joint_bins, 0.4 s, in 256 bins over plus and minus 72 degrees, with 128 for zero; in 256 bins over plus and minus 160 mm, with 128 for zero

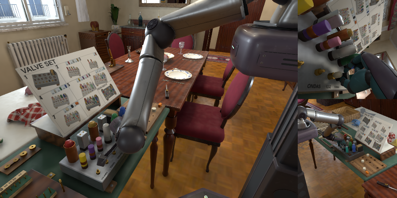R joints 3 114 48 79 35 -102 -60, 475 98 98, 4 -57 -82, 89 -35 29, 5, tips 20 34 123, 19 63 125, 7 45 63, -10 42 57, -22 42 51. Torso joints 967. Base. Camera 183 541 558, 34 -81 -49, -92 -40 2

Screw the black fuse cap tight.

130 119 108 147 106 142 128 58 125 120 129 125 135 128 128 127 134 128 127 133 129 126 133 127 128 128 128
